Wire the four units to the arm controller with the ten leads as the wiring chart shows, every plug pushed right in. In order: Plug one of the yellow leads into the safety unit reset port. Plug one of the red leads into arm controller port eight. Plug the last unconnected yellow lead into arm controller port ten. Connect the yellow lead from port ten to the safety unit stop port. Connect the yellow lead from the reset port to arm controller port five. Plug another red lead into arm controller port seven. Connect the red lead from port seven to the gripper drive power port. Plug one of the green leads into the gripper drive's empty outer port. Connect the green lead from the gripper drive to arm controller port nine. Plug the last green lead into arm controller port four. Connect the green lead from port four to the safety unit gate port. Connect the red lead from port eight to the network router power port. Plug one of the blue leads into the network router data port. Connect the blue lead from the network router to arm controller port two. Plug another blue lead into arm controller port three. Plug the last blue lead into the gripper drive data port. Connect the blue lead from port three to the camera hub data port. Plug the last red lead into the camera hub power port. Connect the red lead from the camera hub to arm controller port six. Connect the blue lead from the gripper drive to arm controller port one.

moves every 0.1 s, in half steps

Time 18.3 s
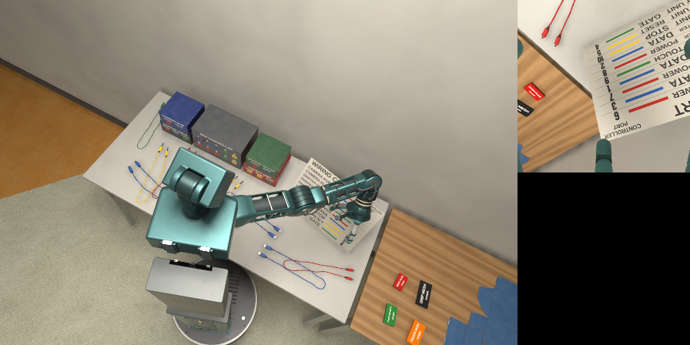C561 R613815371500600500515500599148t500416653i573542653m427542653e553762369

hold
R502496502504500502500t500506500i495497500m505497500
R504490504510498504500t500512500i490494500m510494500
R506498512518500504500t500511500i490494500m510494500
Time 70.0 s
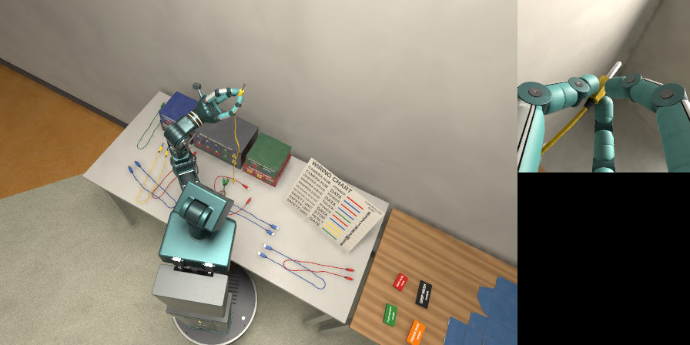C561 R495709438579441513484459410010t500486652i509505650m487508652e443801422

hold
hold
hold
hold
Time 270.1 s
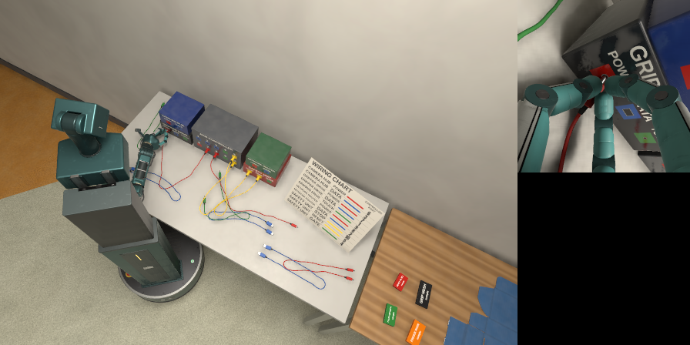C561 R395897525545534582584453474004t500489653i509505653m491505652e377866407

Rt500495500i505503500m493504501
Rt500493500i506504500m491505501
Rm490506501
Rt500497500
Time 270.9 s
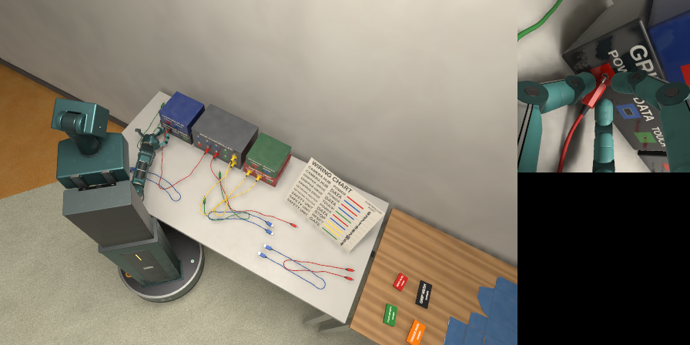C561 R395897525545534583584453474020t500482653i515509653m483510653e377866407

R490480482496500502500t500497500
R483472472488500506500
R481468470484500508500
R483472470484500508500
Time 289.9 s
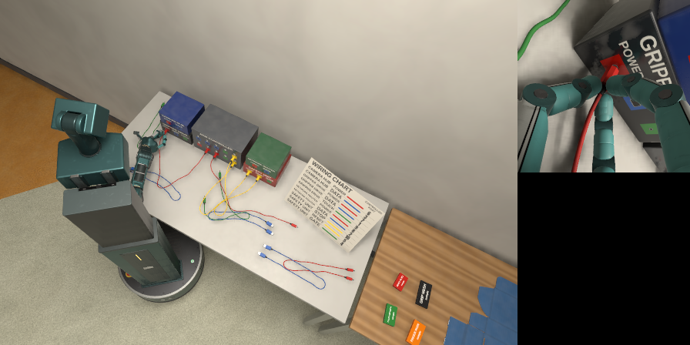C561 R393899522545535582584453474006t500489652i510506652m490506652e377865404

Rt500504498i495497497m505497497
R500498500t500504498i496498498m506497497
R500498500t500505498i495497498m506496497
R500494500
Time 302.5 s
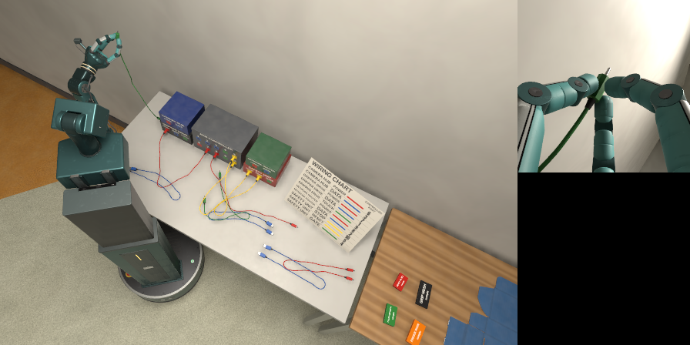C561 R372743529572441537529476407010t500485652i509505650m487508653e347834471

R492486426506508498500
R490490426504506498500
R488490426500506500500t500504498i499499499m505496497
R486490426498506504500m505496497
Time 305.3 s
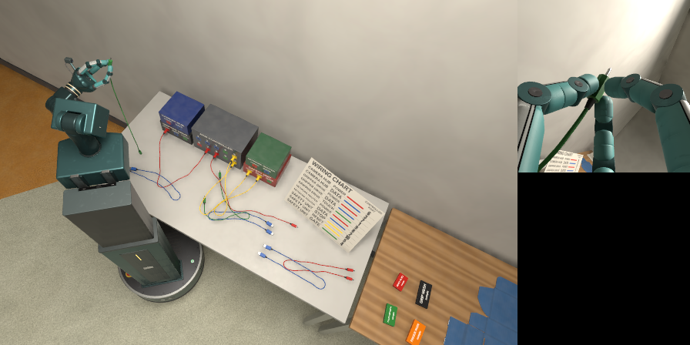C561 R372742494582450529512467407010t500485652i509505650m487508653e328830460

R516510484496512500500
R516512484496512502500
R516514484496510502500
R516514486496510502500
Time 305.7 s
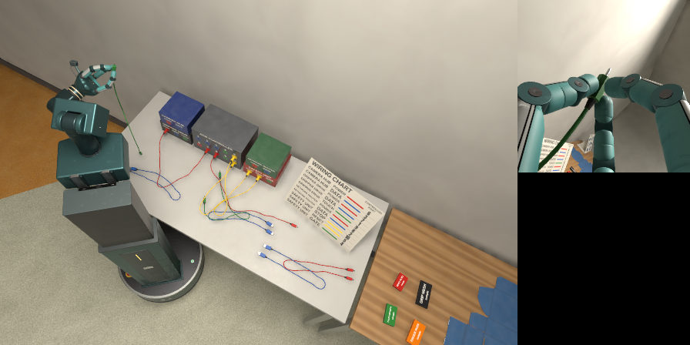C561 R375745490584452523505464407010t500485652i509505650m487508653e329832459

R516516486496512502500
R514516486494512502500
R516518486494512502500
R520526484494516502500
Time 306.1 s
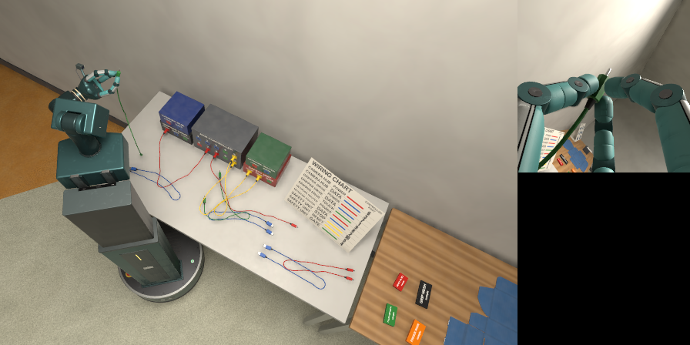C561 R379749487587454517497460408010t500485652i509505650m487508653e330834458

R524538479492520502500
R527558475490524502500
R531578471486528504500
R529590471484526504500
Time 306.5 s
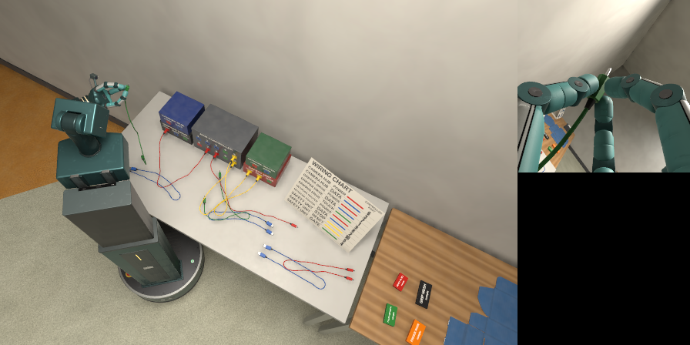C561 R385763481590456505481452415010t500485652i509505650m487508653e338843454

R525596473484522504500
R521600476484516506500m505497497
R519602476484512506500t500504498i499499500m506496497
R517602476484508506500t500505498i498499499m506496497
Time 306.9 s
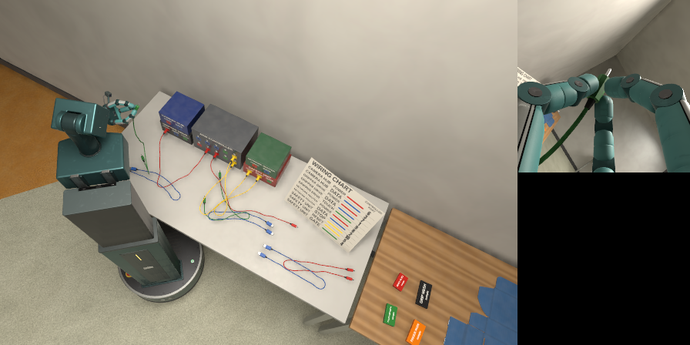C561 R390785475591459500473441424009t500485652i508505650m487507652e351856441

R517600476484504508500i497499499m506496497
R520600478484500510500m506496497
R522602480484498512500m507496497
R524602483484494514500
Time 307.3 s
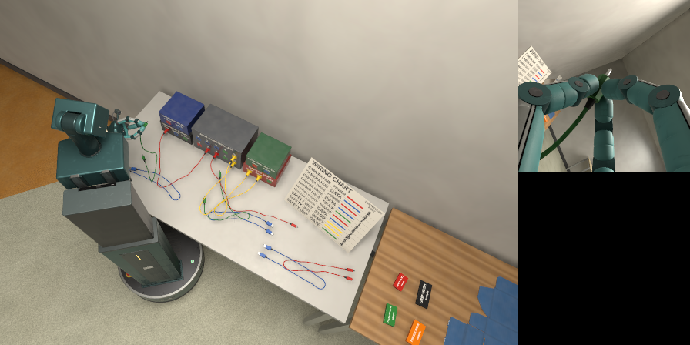C561 R394807471594465505478431431007t500485652i506504649m487507652e364863425

R526600491486490516500
R528598503488488520500
R528596515489486524500
R529592527489482526500
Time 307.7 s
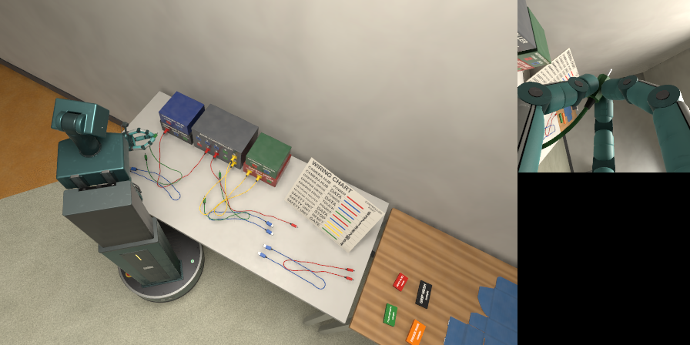C561 R400829472597481517495423437007t500485652i506503649m487507652e377866412

R527588535489480530500
R525584537489480532500
R521580536489480532500
R519574534491480532500
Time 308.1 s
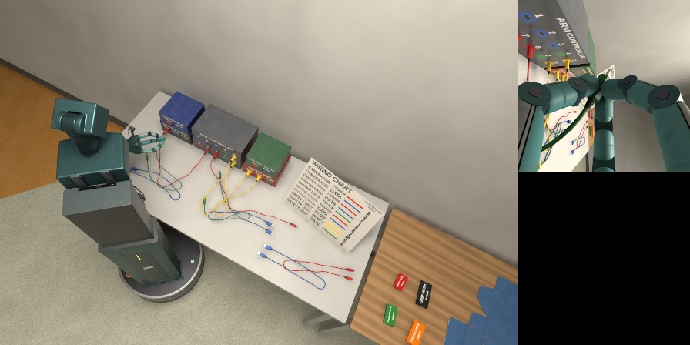C561 R406848481595505531522420445007t500485652i506503649m487507652e381865404

R517570532493480532500
R515566530495480532500
R513564526495482532500
R511560524495482532500
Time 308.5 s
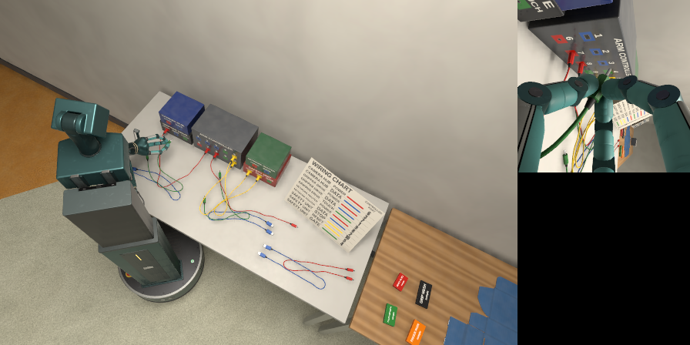C561 R408862486588525541544425451007t500485652i506503649m487507652e381864398

R510558522497480534500
R510554520499480534500
R512554518499480532500
R512552516501478532500
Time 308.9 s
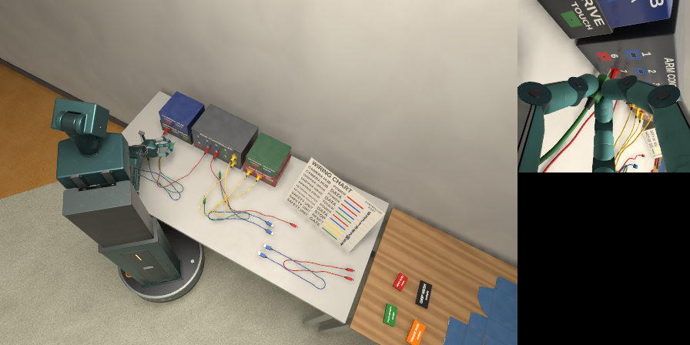C561 R411876491570548553570439462007t500485652i506503649m487507652e376864394

R514548516503478532500
R514542516503478528500i501501501m504496498
R514538518505478526500t500504498i503502501m503497498
R514534520506482518500m503497498
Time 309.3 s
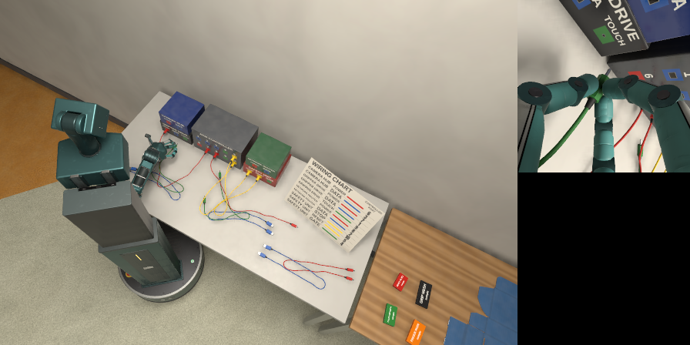C561 R414886495550558564586456473009t500485652i507504650m487507652e370864397

R515534524504490510500
R517538530m503497498
R517540532500498502500
R517534532
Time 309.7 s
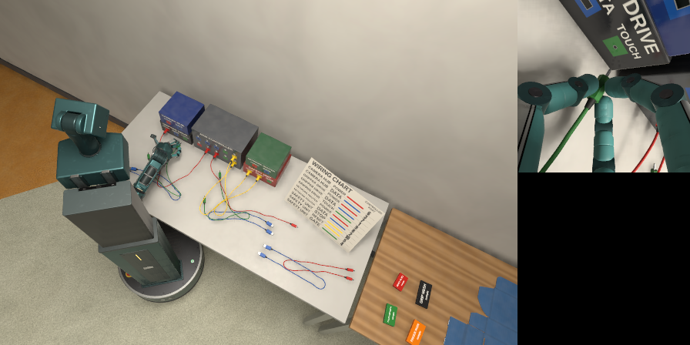C561 R417894502546559566588459475010t500485652i509505650m487508652e372865403

R515524528
R508512516
hold
hold
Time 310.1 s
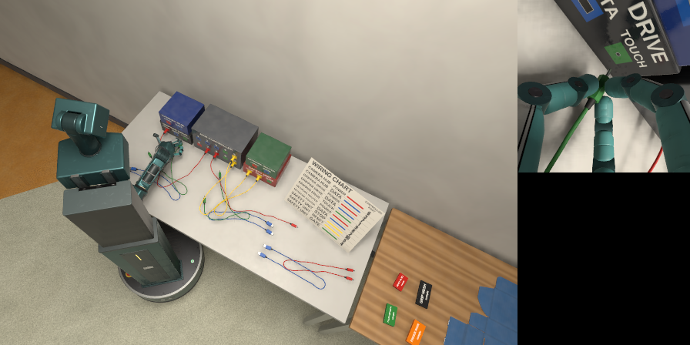C561 R419896505546559566588459475010t500486652i509505650m487508652e374865406

hold
R500500500
R500500502i498499500m505496498
R504500510500500498500t500506498i497498499m507495497
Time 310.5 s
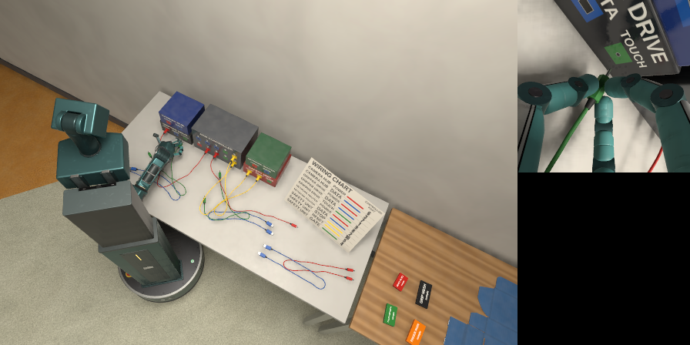C561 R419896505546559566588459476009t500486652i508505650m487508652e374865406

R508500518502498498500t500506497m507495496
R508500520i497498498m507495496
R506500518502498500500i499499499
R506500514t500505498m506496497
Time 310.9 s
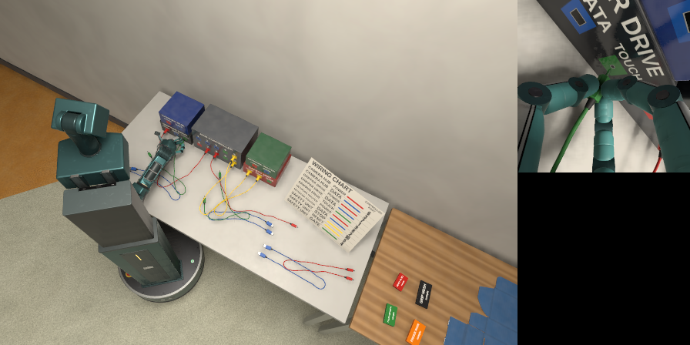C561 R420896509545558568588459476007t500486652i505503649m487507652e376866409

R504500510
R504500508t500506498m507495497
R504500508
R504500508
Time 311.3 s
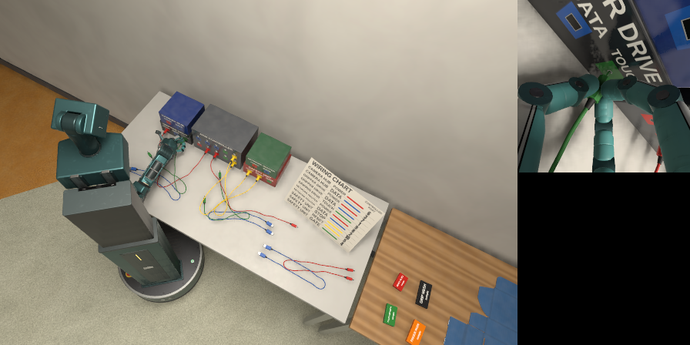C561 R421897511545558568588459476007t500486652i505503649m487507652e377866411

R504500508
R506500510t500506497i499499500m508495496
R506500510t500507496i498499499m509494495
Rm509494495
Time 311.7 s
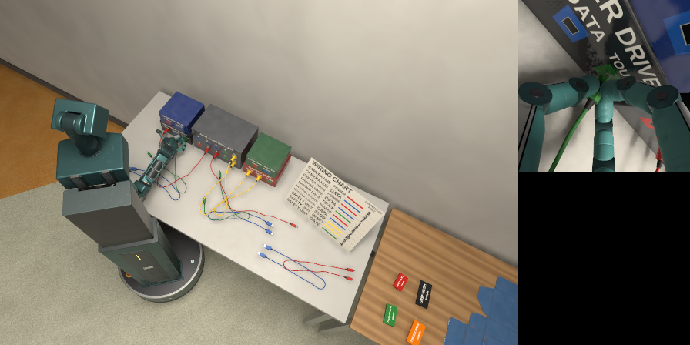C561 R422897512545558568588459476006t500486652i505503648m487507652e378866412

Rt500508496i498499498m510493494
Rt500510495i496498497m512492493
Rt500512495i494497497m514491492
Rt500512494i495497497
Rt500511495i497498498m513492493
Rt500508496i498499499m510494495
Rt500503499i499500500m503498499
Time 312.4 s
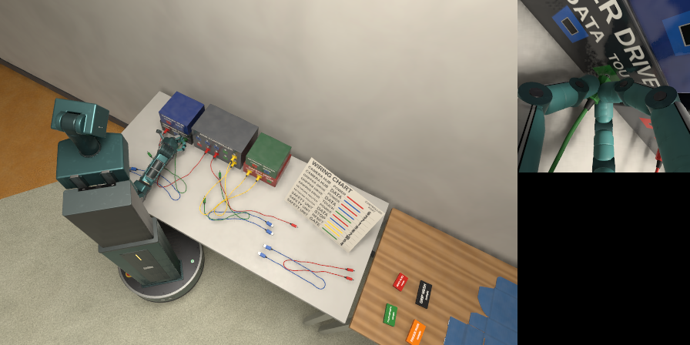C561 R422897512545558568588459476004t500486652i503502647m487507652e378866412

R500500502t500499500i501500500m499500500
Rt500499500i501501500
Rt500498499i502501500m499501499
Rt500498499i503502500m499501499
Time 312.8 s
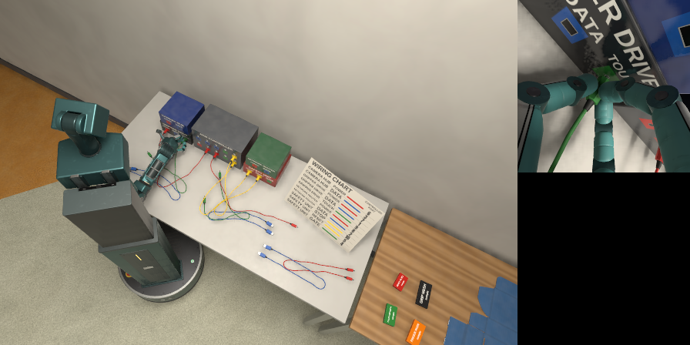C561 R422896512545558568588459476008t500484652i504502647m485508652e378866412

Rt500498500
hold
R500502498502500498500t500500501
R498502494508496494500t500501500
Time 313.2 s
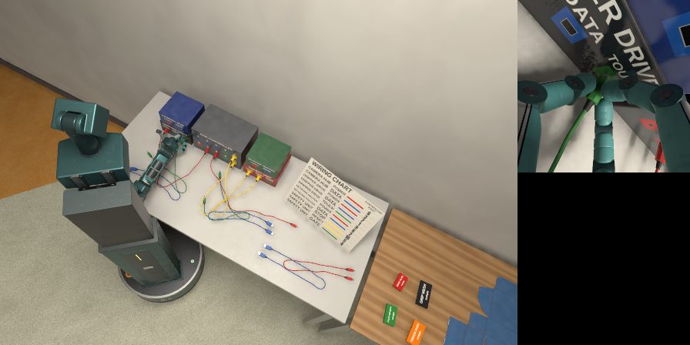C561 R422897512546556569588458476011t500483652i506503647m485509652e378866412

R494504486516492490500t500501500i503502502
R492504482522492488500t500499500i506504504m500500501
R492506484522492488500t500501501i507504506m501499501
R494510486520492488500t500501500i504502503m502499500
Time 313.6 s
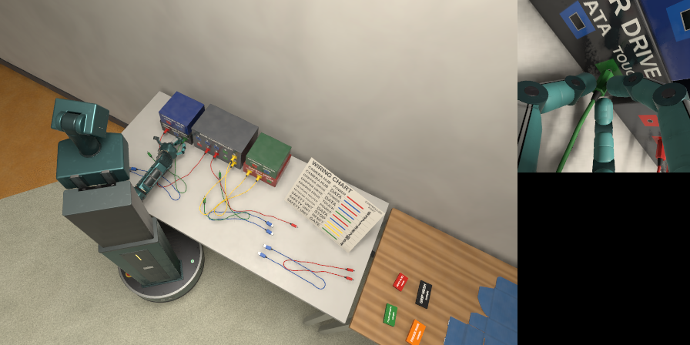C561 R420897509545541579585454475015t500483652i512507652m485509653e373865405

R494512488518492490500t500506498i497498499m506496497
R498508492t500501500i501501500m501499500
R500504496504498498500
hold
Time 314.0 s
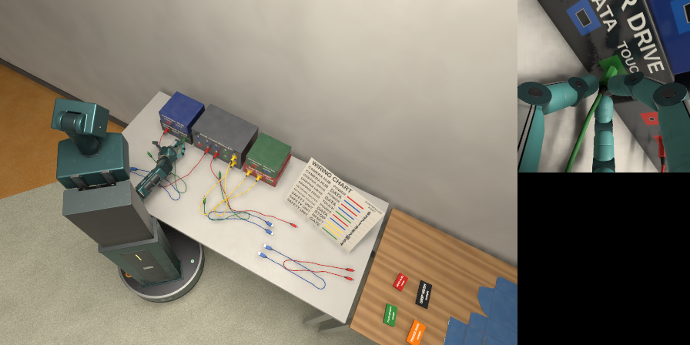C561 R420899508544534583584453474012t500485652i512507652m487507652e371865402

Rt500502500i499500501m501499500
Rt500504500i497498501m504498500
hold
Rt500503499i496498498m504498498
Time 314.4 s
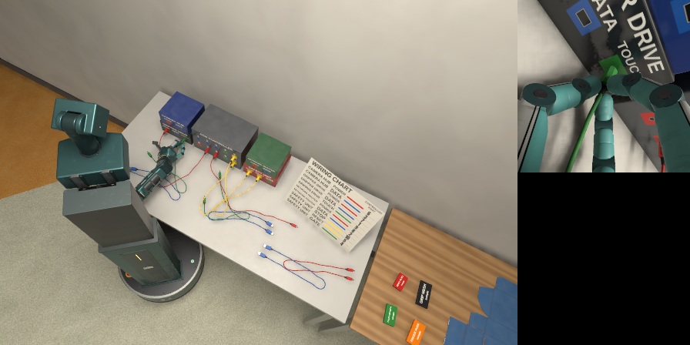C561 R420899508544534583584453474008t500488652i511506653m489506652e371865402

Rt500506497i492495495m508495496
R500498500i493496496m507496496
hold
R500496500i495497497m507496496
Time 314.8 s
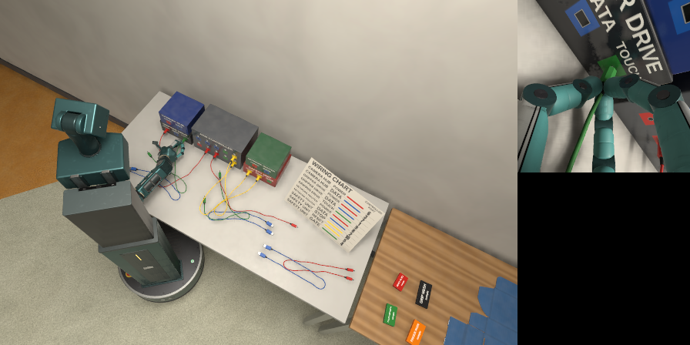C561 R420898508544534583584453474003t500489652i508505651m491505652e370865402

R500494500t500506497
Rt500505498
R500498502
R502498506
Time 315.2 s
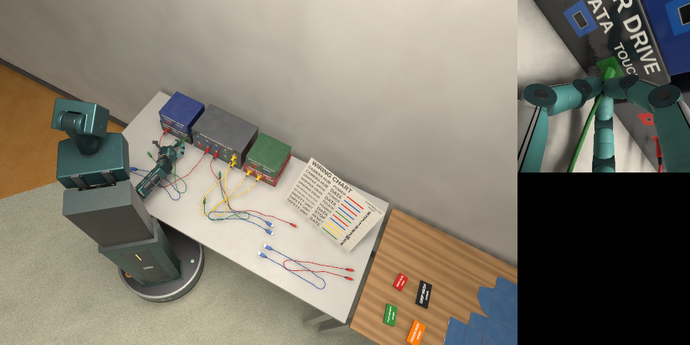C561 R420898508544534583584453474003t500489652i507504650m491505652e371865402

R506498512
R508498516t500506497i495497497m508495496
R510500518t500507496i494496497m509495495
R512500522t500508496i493496497m510494495
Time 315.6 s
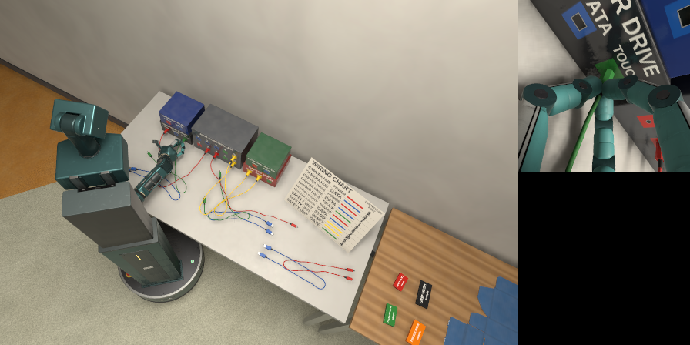C561 R420898509544534583584453475002t500489652i506504649m491505651e371865403

R515500524
R512500522
hold
Rt500505498i499499500m506496497
hold
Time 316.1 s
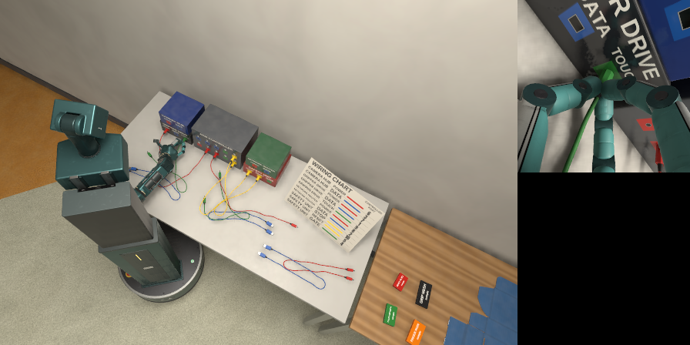C561 R421898510544534583584453475002t500489652i505503649m491505652e372865404

hold
R506500510
R502500504t500505498
Rt500502499i501501501m503498498
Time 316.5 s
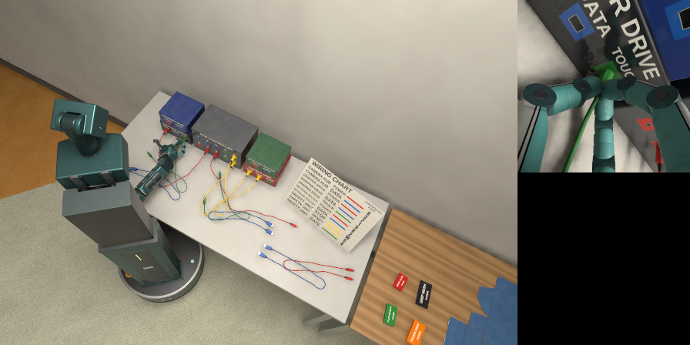C561 R421898509544534583584453475002t500489652i505503649m490506652e372865404

Rt500497500i506503502m499501500
Rt500494500i509505503m495503500
Ri510506503m495503501
Rt500495501i506503502m495503501
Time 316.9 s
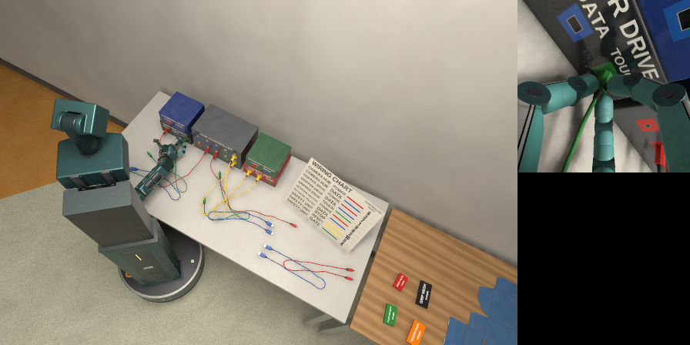C561 R421897510544534583584453474014t500484652i513507652m487508652e372865404

R500500500i504502501m496503501
R496492492t500496500i503502500m496502500
R492484486498500502500
R488474478492500504500
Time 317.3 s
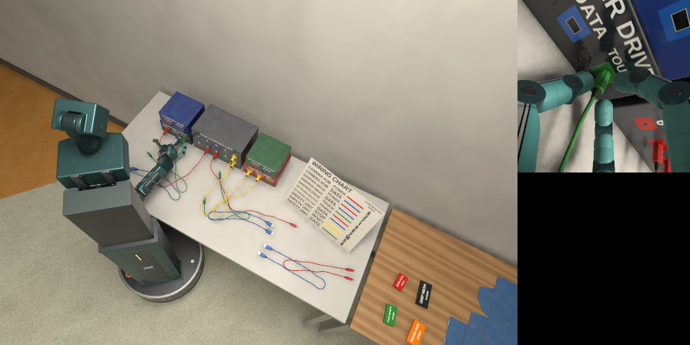C561 R420896509544535583585453475023t500480652i517510652m482510652e371865403

R485470474484502508500
R487470474482502508500
R489474476486500508500
R492480482490500506500
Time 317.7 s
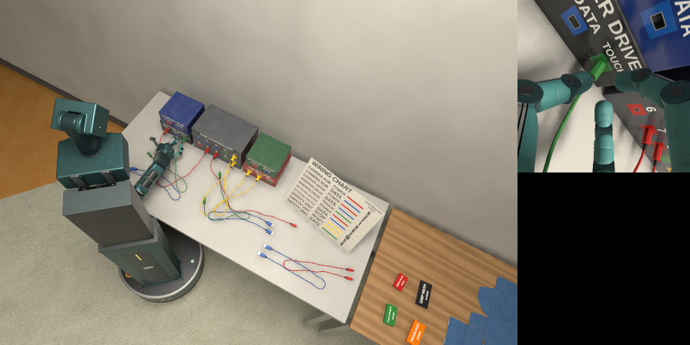C561 R417890503542546578587455479025t500479652i518510652m482511652e370865401

R494486488492500504500
R496492494
R500498498498500500500
hold
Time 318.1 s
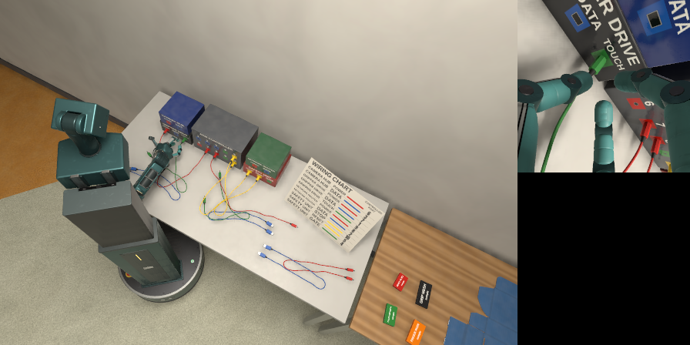C561 R416888501541550576588456481025t500479652i518510652m482511652e370865401

hold
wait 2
R500484500
R498468500
R500458500
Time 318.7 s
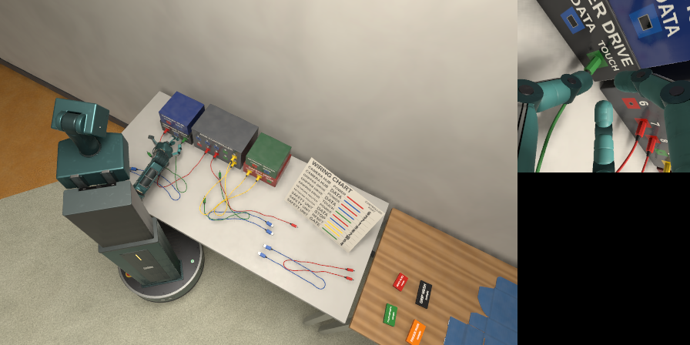C561 R416885501541550576588456481025t500479652i518510652m482511652e371865402

R500454500
R500458500
R500470502
R500484502
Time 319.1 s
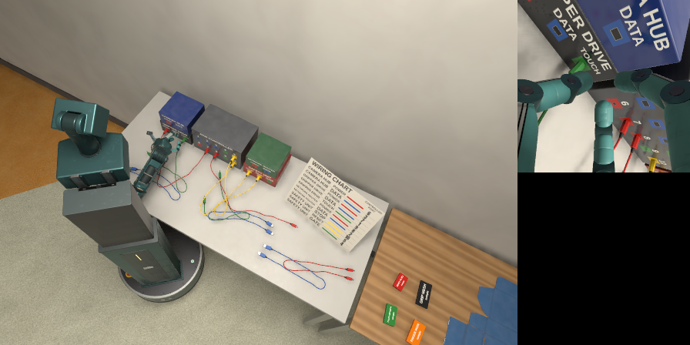C561 R416876501541550576588456481025t500479652i518510652m482511652e373865405

R500494500
hold
hold
B500500501
B498500507
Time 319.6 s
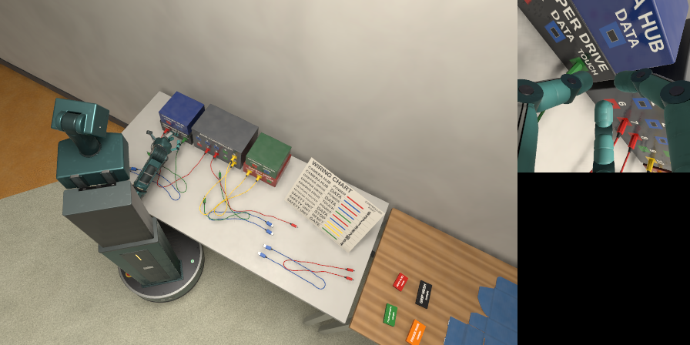C561 R416875501541550576588456481025t500479652i518510652m482511652e373865405

B495500518
B491500531
R498498498 B487500543
B484499553
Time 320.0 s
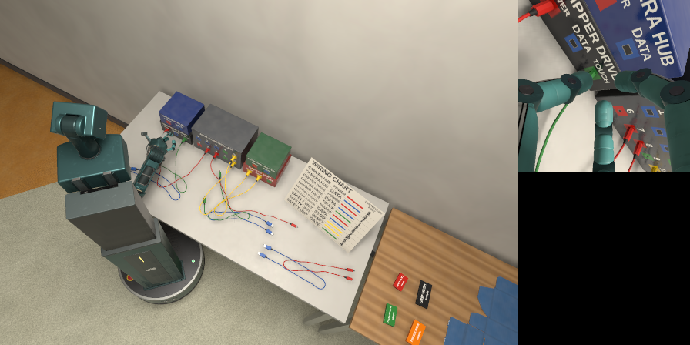C561 R408876501535550579589456489025t500479652i518510652m482511652e373865401

B481499563
R500500500 B480499569
B478498574
B477498576
